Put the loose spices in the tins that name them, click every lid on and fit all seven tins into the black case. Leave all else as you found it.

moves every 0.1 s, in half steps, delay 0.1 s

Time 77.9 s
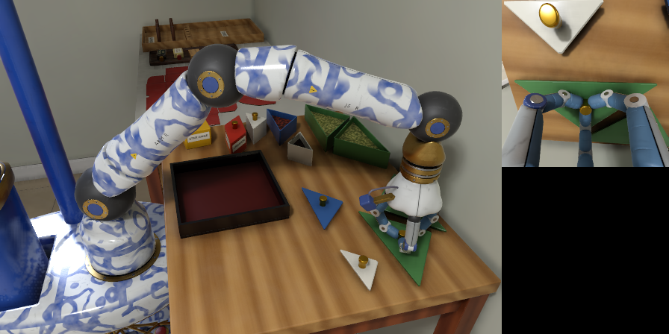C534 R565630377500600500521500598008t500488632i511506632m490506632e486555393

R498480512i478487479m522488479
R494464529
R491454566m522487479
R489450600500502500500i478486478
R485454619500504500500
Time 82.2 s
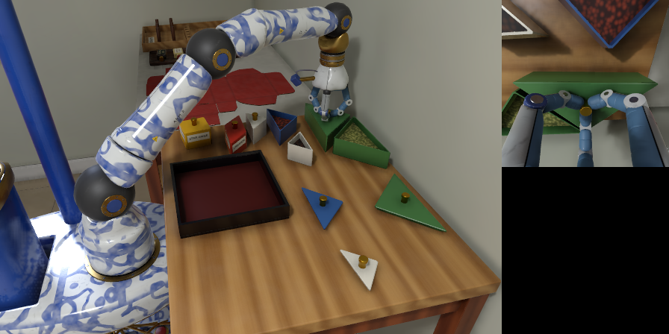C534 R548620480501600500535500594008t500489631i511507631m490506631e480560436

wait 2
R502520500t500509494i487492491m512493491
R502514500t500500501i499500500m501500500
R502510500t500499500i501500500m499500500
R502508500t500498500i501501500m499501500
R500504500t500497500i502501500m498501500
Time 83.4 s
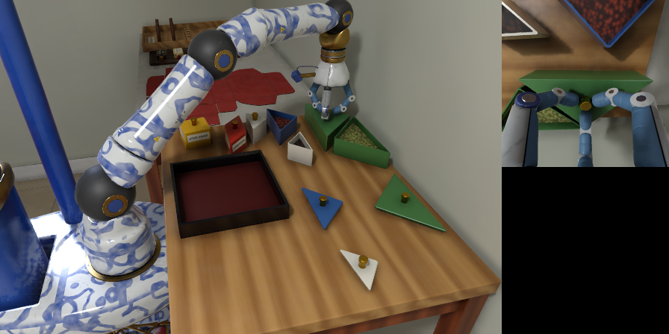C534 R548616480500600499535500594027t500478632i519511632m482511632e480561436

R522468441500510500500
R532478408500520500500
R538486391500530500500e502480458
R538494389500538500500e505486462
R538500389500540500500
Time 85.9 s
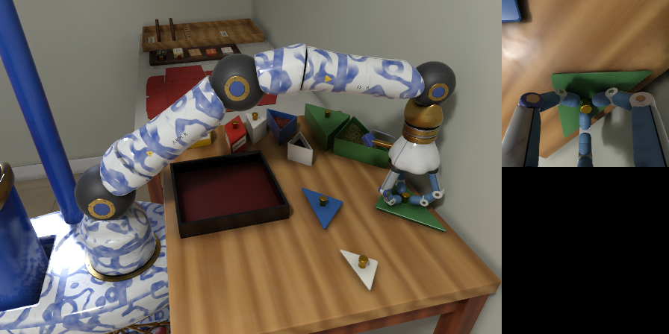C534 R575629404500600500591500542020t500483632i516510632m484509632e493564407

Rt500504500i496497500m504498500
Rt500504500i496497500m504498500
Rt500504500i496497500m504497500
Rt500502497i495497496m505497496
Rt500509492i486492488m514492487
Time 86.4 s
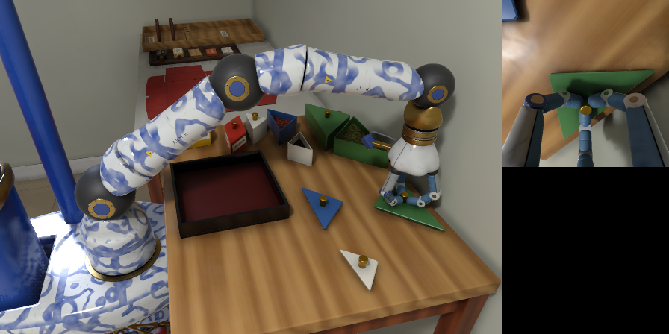C534 R575629404500600500591500542010t500488633i512507633m489507634e493564407

R500496500t500516487i479488479m522488478
R500480502t500516487i478488478m522488478
R498460508t500516488i478488479
R495434524m522487479
R492414541
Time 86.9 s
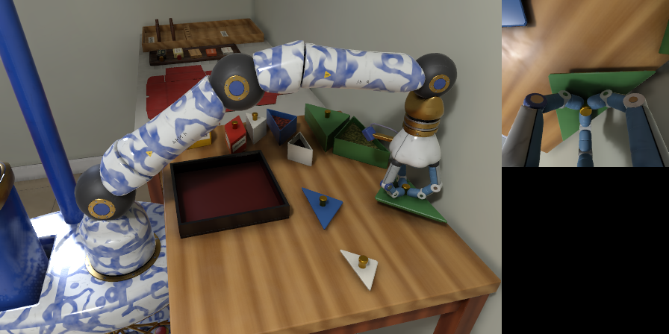C534 R575623405500600500591500542008t500489631i510506631m490506631e493563407

R489404555500500498500
R488406563501500496500
R485420578502500492500
R483442597502500490500
R481468608504500493500
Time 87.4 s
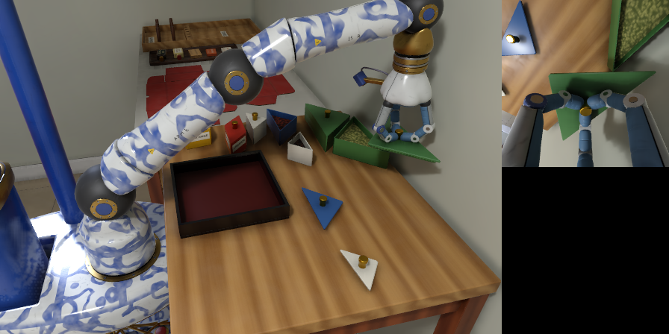C534 R572600423505600500591495542008t500489631i510506631m490506631e492563412

R480490612505498495500
R480504614505498497500
R480514610503500496500
R488544583502500502500
R494570552498500508500
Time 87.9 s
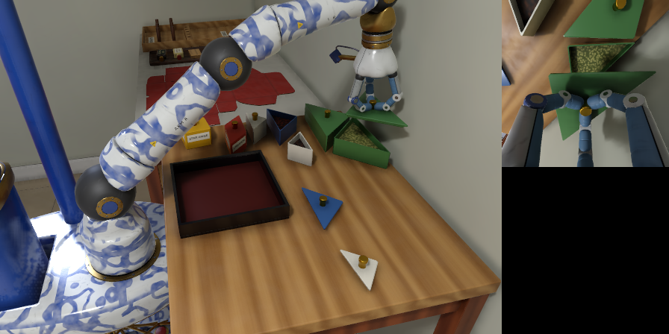C534 R566600452509600503590490542008t500489631i510506631m490506631e487561424

R499572524497500514500
R500552508495500513500
R500526500498500508500
hold
R498500498
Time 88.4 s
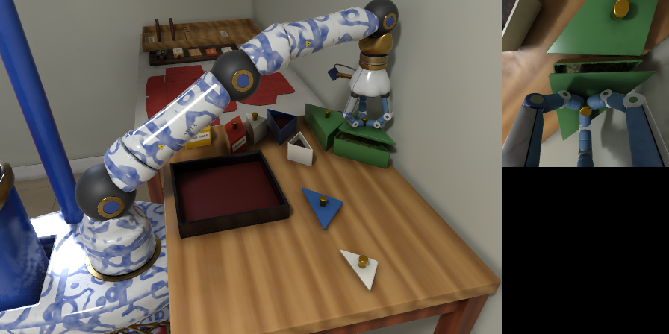C534 R565614457500600500591500542008t500489631i510506631m490506631e491569429

hold
hold
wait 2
R500498500
R502496500
hold
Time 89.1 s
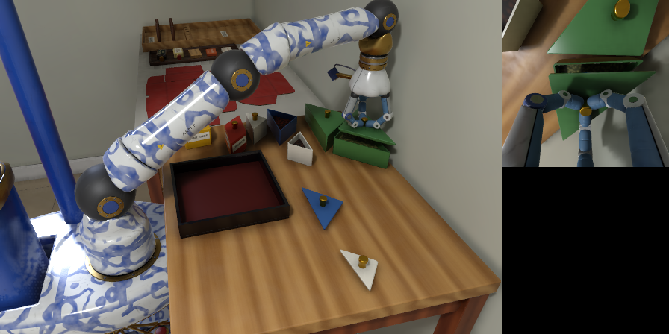C534 R565613457500600500591500542008t500489631i510506631m490506631e491569429

hold
R498500500
hold
R496502501
R491506504498498502500
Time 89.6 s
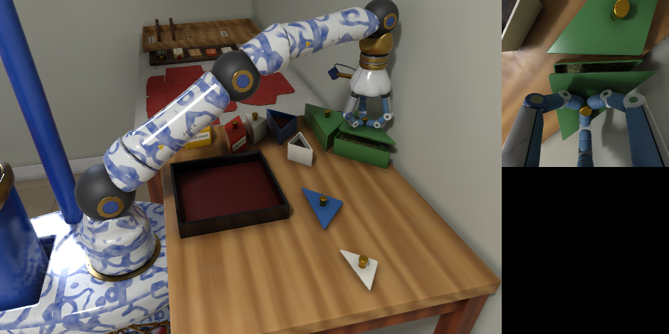C534 R566613457500600500591500542008t500489631i510506631m490506631e491569429

R489510506
R493512505500498500500
R496510501
R498510500
R498510500
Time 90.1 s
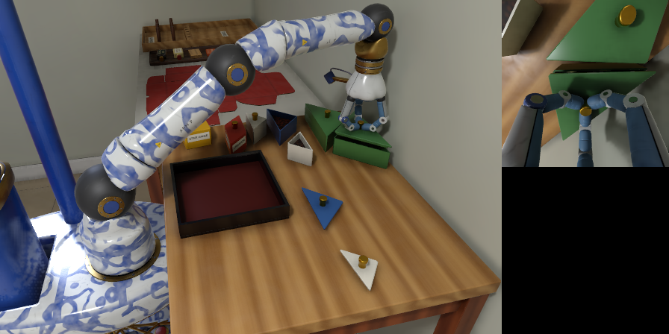C534 R564617458500600500590500543008t500489631i510506631m490506631e489566429

R500508500
R500508500
R500510500
R500510500
R500510500
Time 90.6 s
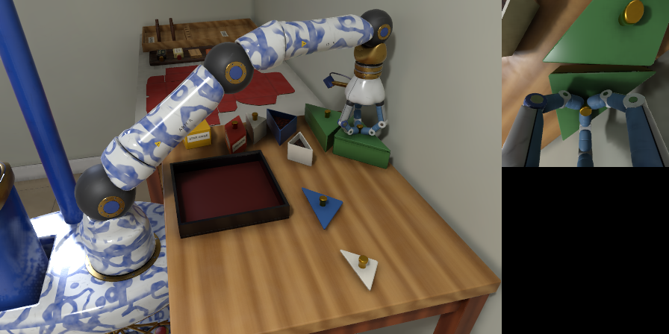C534 R563619458500600500590500543008t500489631i510506631m490506631e488565429

R500512500
R500518500
R500522500
R500526500
R502526500
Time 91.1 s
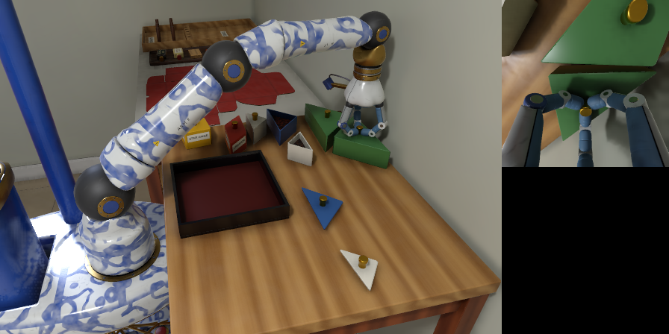C534 R563620458501600500590499543008t500489630i511506631m489506631e488564429

R502526500
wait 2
R502520500t500508495i488493491m513493491
R502514500t500500501i499500500m501500500
R500510500t500499500i501500500m500500501
R500508500t500498500i501501500m499501500
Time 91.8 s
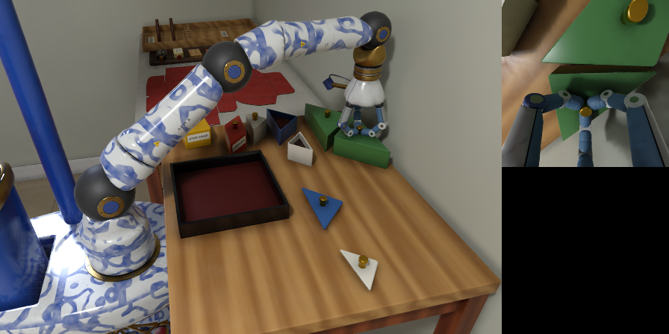C534 R563620458500600500590500543008t500488630i511506630m489506630e488565429

R502504500t500497500i502501500m498501500
R502498500t500496501i502501501m497502501
R500482500t500489503i509505502m491505502
R498464498t500489502i509505502m490506502
R496458487t500493501m493504501
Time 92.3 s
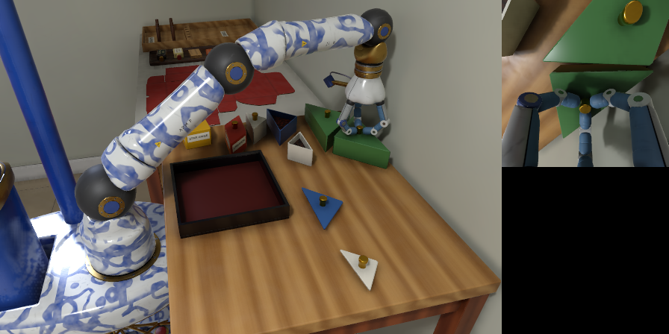C534 R563617458500600500590500543022t500480632i516509631m484510632e488565429

R493462472t500498500i503502501m497501501
R486474436500504500500e470454478
R480486402500508500500
R474492383500512500500
R473496379500516500500
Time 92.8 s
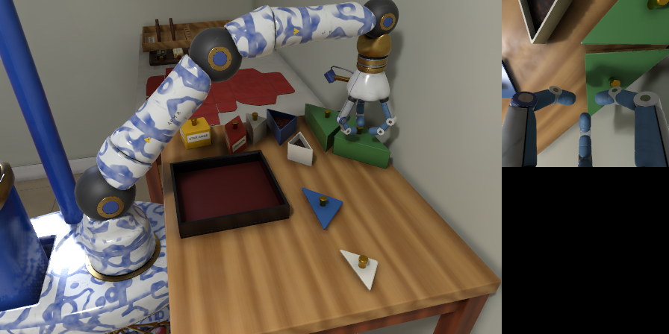C534 R560610442500600500592500540032t500476632i521512633m479512633e483557424

R473498379500518500500
R475500379498518500500
R474500381498518502500
R473502380500518502500
R475508381500520500500
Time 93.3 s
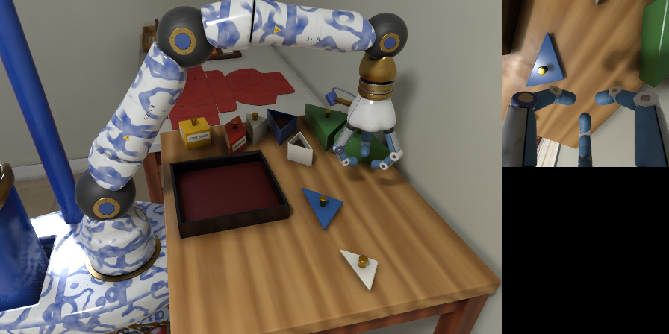C534 R553610409500600500597500524032t500476632i521512633m479512633e473545411

R475512381498520500500
R475520381498518500500
R474524383500516502500
R476530385500512502500
R478534394498508500500
